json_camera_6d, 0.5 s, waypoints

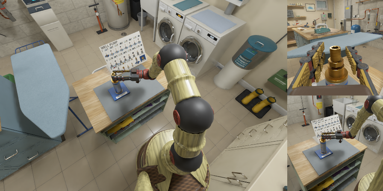R -213 -155 865, -100 1 0, -1 -87 49, 49. Camera 1732, 0 -49 -87
{"arm": {"position": [-0.213, -0.155, 0.865], "rotation": [-0.003, -0.494, -0.869, -0.014, -0.869, 0.494], "gripper": 0.049}}

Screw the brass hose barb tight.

{"arm": {"position": [-0.214, -0.159, 0.857], "rotation": [-0.490, -0.312, -0.814, -0.138, -0.894, 0.426], "gripper": 0.049}}
